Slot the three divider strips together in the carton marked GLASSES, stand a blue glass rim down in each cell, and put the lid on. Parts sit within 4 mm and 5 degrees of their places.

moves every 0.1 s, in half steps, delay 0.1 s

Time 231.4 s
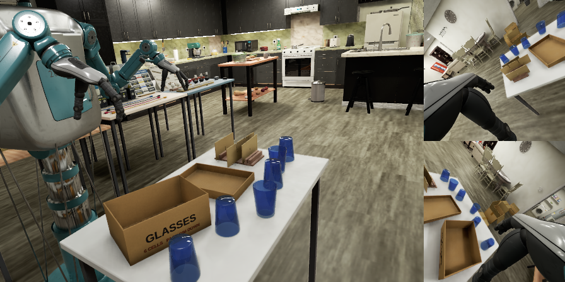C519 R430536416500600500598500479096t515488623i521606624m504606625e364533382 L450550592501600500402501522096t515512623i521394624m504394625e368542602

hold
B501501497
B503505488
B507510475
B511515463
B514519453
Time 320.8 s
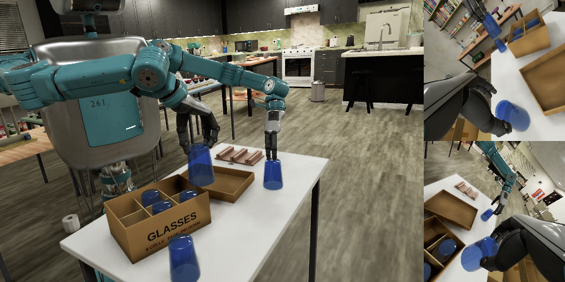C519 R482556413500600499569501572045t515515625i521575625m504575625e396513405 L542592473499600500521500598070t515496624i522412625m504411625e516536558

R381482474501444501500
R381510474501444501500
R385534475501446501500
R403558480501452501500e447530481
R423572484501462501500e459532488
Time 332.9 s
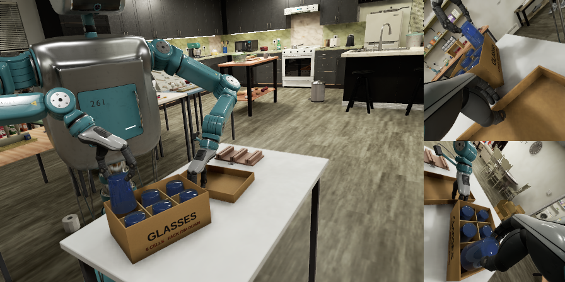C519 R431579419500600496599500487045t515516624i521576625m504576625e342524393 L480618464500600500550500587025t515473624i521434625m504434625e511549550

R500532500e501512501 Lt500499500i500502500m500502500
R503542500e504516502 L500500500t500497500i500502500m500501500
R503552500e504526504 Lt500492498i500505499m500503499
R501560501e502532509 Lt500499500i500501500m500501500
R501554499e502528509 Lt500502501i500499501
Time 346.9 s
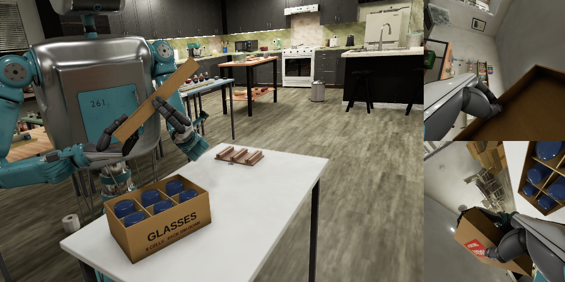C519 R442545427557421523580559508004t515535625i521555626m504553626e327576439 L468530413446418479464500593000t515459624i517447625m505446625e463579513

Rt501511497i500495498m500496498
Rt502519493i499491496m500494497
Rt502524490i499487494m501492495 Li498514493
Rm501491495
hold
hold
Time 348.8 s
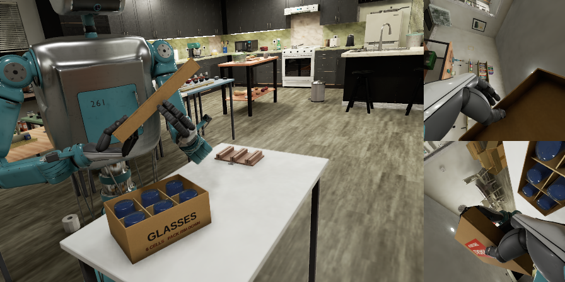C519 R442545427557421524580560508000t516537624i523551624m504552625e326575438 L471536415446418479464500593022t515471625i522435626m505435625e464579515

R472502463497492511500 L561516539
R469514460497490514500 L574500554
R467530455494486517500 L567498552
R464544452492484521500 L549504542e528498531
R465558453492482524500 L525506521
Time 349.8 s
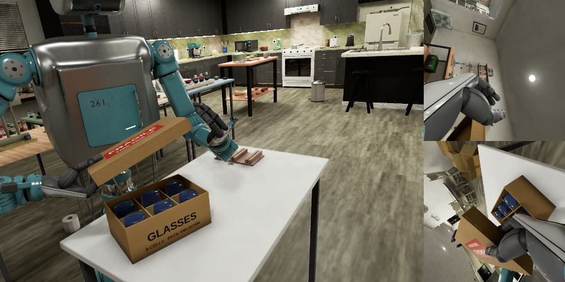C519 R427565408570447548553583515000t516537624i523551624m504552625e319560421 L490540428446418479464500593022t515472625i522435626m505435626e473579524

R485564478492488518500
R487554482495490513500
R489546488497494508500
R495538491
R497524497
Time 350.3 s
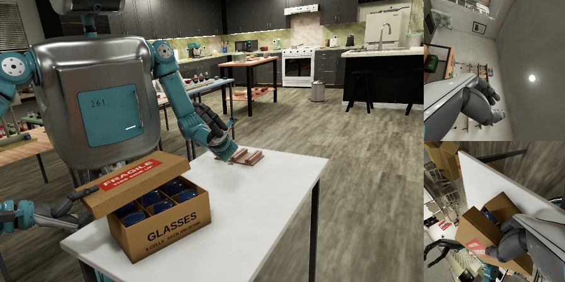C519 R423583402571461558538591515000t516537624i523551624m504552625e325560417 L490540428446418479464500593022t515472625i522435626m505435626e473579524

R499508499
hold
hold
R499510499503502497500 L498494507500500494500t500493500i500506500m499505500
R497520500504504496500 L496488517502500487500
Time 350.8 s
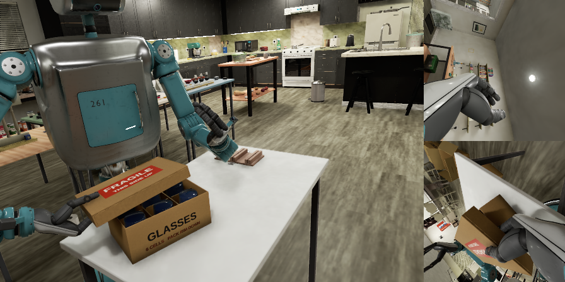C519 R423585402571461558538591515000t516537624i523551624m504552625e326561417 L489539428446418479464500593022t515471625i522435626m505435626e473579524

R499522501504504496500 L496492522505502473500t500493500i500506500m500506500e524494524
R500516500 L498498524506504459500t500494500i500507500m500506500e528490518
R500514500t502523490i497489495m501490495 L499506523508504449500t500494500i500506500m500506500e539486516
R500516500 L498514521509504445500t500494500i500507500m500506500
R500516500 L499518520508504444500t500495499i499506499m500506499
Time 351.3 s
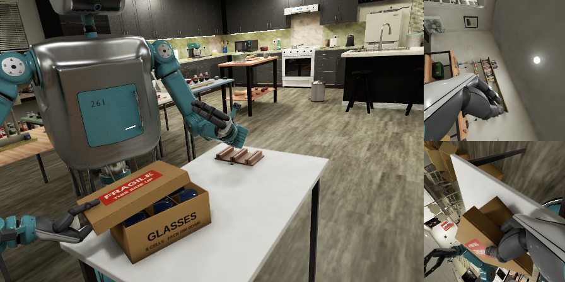C519 R422591402572458556541590516000t516538624i520551624m506551625e328564419 L487540434419446476467507594000t515460625i522446626m504445626e482576530

R501512499 L498520518510504442500t500494498i499505498m500502499
R503508497i500490496m499491495 L498520515510504442500t501488496i499509497m500504498
R504506496 L498520513510504442500t501487495i499509496
R505506493 L497520511508504444500t501496499i500504499m501500500
R505504493501498501500 L497520511508504444500m500499500
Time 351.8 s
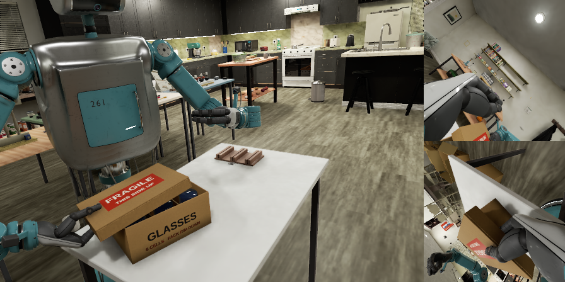C519 R423593401572458556540590516000t516538624i520552624m504551625e330564419 L486547437403491477475513596000t514456624i521449626m504449624e494569534

R505506493503498503500 L497522511510504442500t501498499i500503499
R504508496506500503500 L495522510510504442500
R501514499507500505500 L495522510510504442500
R500516500508498506500 L493522510510504442500
R499518501510498507500 L493524510511504444500
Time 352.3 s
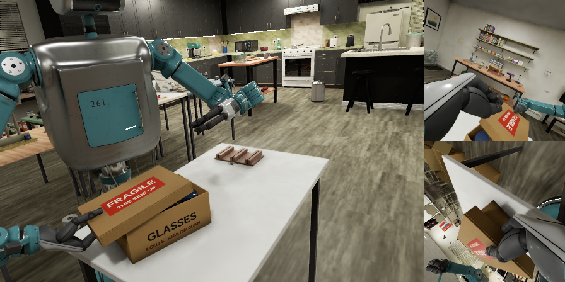C519 R424596400572458555537591521000t516538624i520552624m504551625e334565418 L485556441414547482488515598000t514458624i522448626m504448624e506558539

R497518503508498506500 L493524507509504445500i500502499
R499516501 L493524507508504444500
R500510500503500503500 L490524507510504442500
R501504501 L490526507510504442500
L491526505508504444500
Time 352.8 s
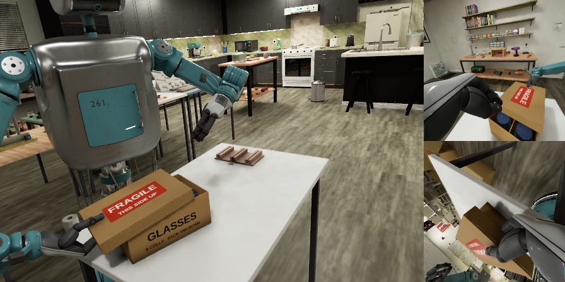C519 R424599400574458553533591525000t515537624i520551624m504551625e335565418 L484564443449585491498510600000t514457624i522448626m504448624e511550539

L490528507508504444500
L490528507508504444500
L488528505509504448500
L490526504509502454500
L494528505506500471500i499503499
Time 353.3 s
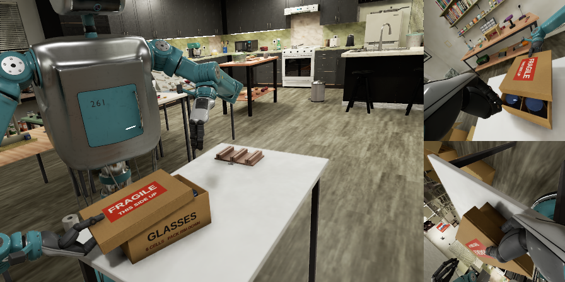C519 R424599400574458553533591525000t515537624i520551624m504551625e335565418 L483571444490600499504502600000t514457624i522448626m504448624e513548534

L497530506502500487500
L500522506
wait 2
Li500503499
hold
Rt501512496i500495498m500495498
Rt500501500i500499500m500499500
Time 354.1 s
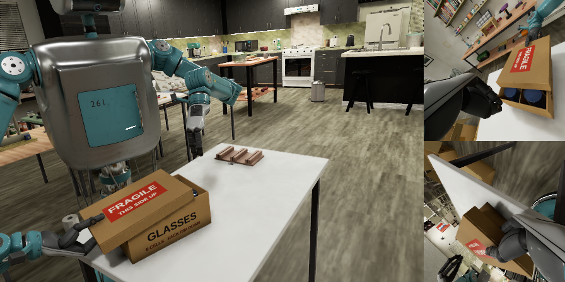C519 R424599400574458553533591525000t515537624i520551624m504551625e335565418 L483576446500600500504500600000t514457624i522448626m504448624e512549533

Rt500499500i500501500m500501500
Rt500499500i500502500m500502500
Rt500499500i500503500m500503500
Rt500498500i500503500m500503500
Rt500492500i500510501m500511500
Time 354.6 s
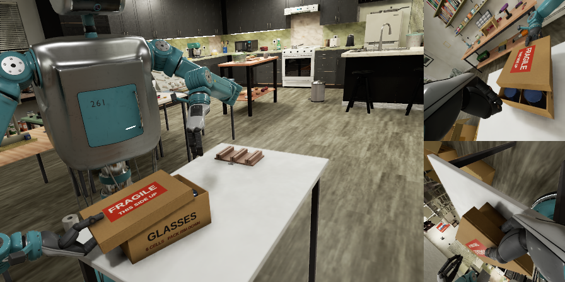C519 R424599400574458553533591525005t515535624i520554624m504554625e335565418 L483576446500600500504500600000t514457624i522448626m504448624e512549533

Rt500487500i500515501m500514500
Rt500483500i501519501m500519500
Rt500486500i501516500m500516500
Rt500492500
Ri500505500
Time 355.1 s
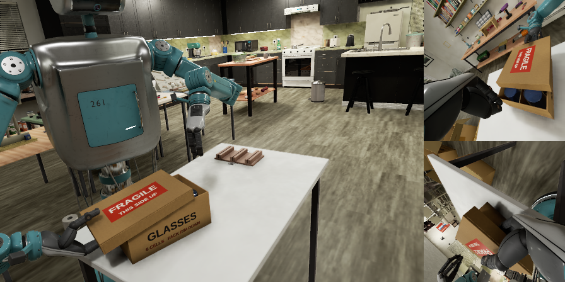C519 R424599400574458553533591525044t515517625i521576625m504576625e336565418 L483576446500600500504500600000t514457624i522448626m504448624e512549533

Ri500502500
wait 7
R499500499
R496500498
R495502494497498503500
R495504494494498508500
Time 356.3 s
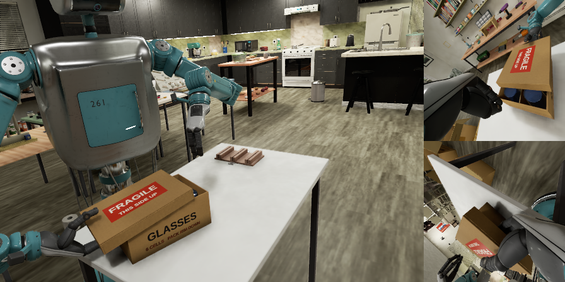C519 R423599400574459553533591525049t515515625i521579625m504579625e335565418 L483576446500600500504500600000t514457624i522448626m504448624e512549533

R496506493490498512500
R495508494487498515500
R495508491485498516500
R496508493486498518500
R488506487491498514500
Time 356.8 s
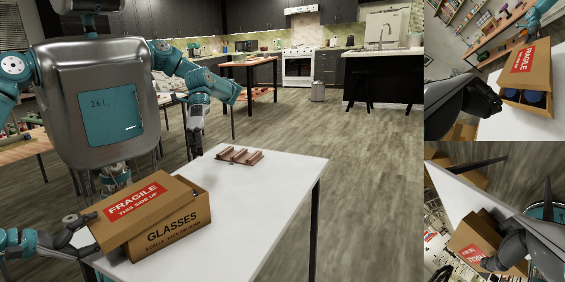C519 R422602398577474558521597515049t515515625i521579625m504579625e333562415 L483576446500600500504500600000t514457624i522448626m504448624e512549533

R474502478495498507500
R462500470
R457500468
R464494473
R478484482e489484491
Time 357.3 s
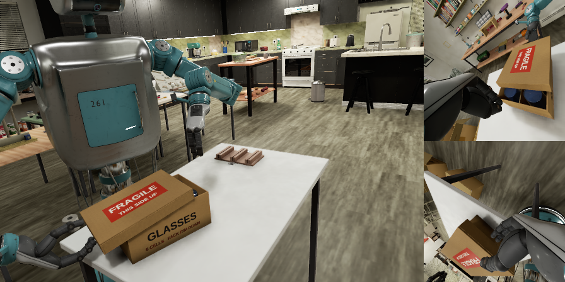C519 R413602391577479560516598513049t515515625i521579625m504579625e331559413 L483576446500600500504500600000t514457624i522448626m504448624e512549533

R489474491e483482491
R493464495
R494468497
R499484499
hold
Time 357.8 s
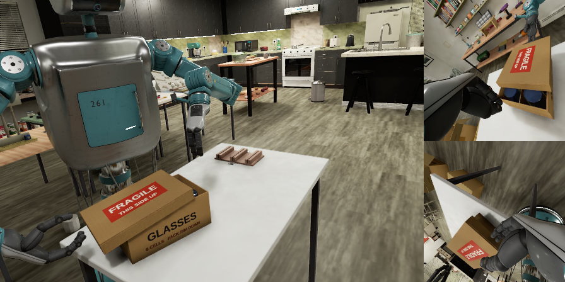C519 R411595389577480560516598513049t515515625i521579625m504579625e327555411 L483576446500600500504500600000t514457624i522448626m504448624e512549533

hold
R511498509 L479488484
R521498516 L455480466
R525498521 L426486443
R525498521 L408500430
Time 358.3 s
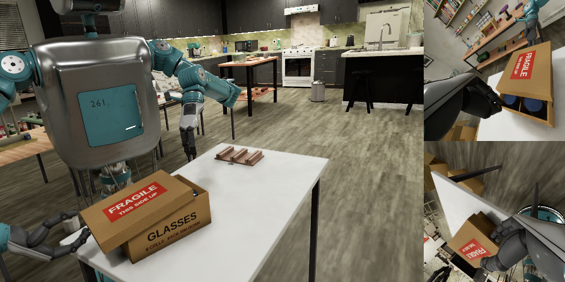C519 R414595392577479560516598513049t515515625i521579625m504579625e327555412 L477574441500600500504500600000t514457624i522448626m504448624e510550528

R527496521 L403520426499502499500e447518404
R526496520 L410538431e444520421
R526494520 L432542446e450520445
R525494521 L453536464e463516469
R522496518 L477520483
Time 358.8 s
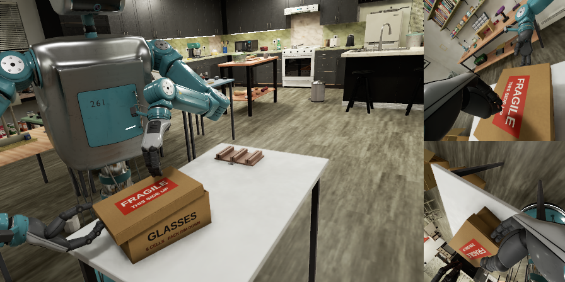C519 R422594397577479560516598513049t515515625i521579625m504579625e328557412 L454581423500600500505500600000t514457624i522448626m504448624e495555504

R515498513
R512498510 L500502500
R511500509
R507500505 L500500500
hold
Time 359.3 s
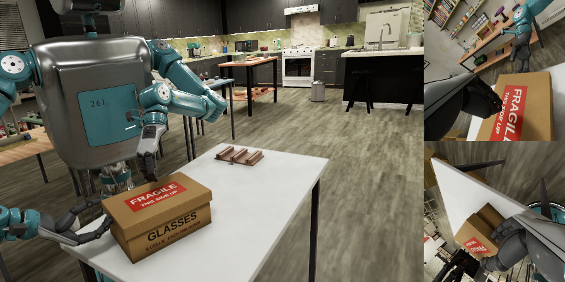C519 R425593400577479560516598513049t515515625i521579625m504579625e329558413 L453582422500600500505500600000t514457624i522448626m504448624e495556503

hold
R488488490 L500520500
R474476480 L500542500
R466470474 L499550501
R464468473 L501544501500498500500
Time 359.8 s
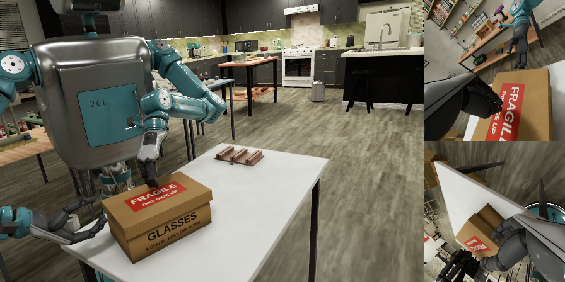C519 R420589397577480560516598513049t515515625i521579625m504579625e326555412 L453589422500600500505500600000t514457624i522448626m504448624e494559505

R464468473 L501536501
R464468473 L501524499
R467470476 L500512500
R473476479
R485486487 Lt502489496i499507497m500503499
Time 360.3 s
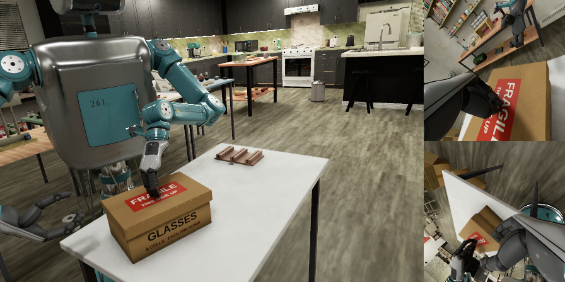C519 R412582391577479560516598513049t515515625i521579625m504579625e322551410 L453594422500600499504501600000t514457624i522449625m504448624e493560507

Lt503480492i498513494m501506497
Lt504477490i498515493m501507497
hold
Lm500506497
L507494505t504484493i499512495m500503498
L512470510t503500498i500497499m500493500
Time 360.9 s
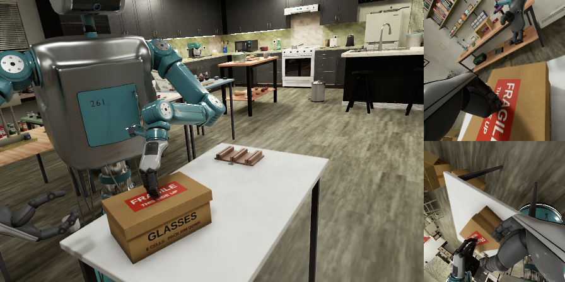C519 R411581389577479560516598513049t515515625i521579625m504579625e321549410 L452594422500600499504501600000t513454623i520449625m504449624e493560507

R500500500 L525444518t502519501i501483500m500482501
L540434531t502525502i501479500
L553434541t501523502m500484501
L562438547i500490500m500491500
L556446543
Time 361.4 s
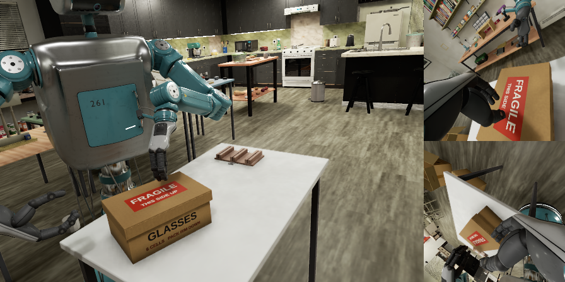C519 R411581389577479560516598513049t515515625i521579625m504579625e321549410 L461581429500600500504500600030t515475624i521430625m504431625e500555511

L544456533e537470531
L527472521
L514488509
hold
L500500500
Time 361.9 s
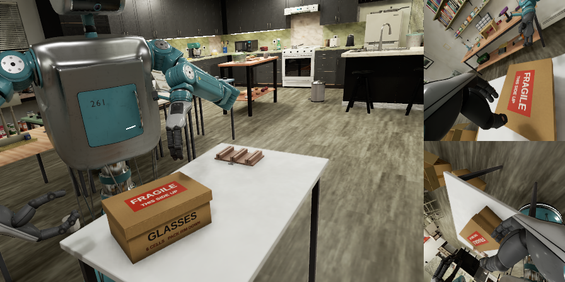C519 R411581389577479560516598513049t515515625i521579625m504579625e321549410 L471571436500600500504500600040t515480624i521426625m504426625e508550518

hold
hold
hold
hold
hold
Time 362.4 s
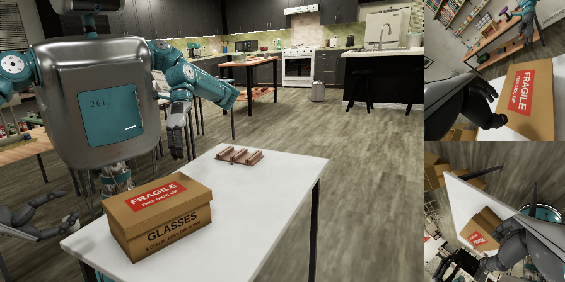C519 R411581389577479560516598513049t515515625i521579625m504579625e321549410 L471571436500600500504500600040t515481624i521426625m504426625e508549518

hold
hold
hold
hold
hold
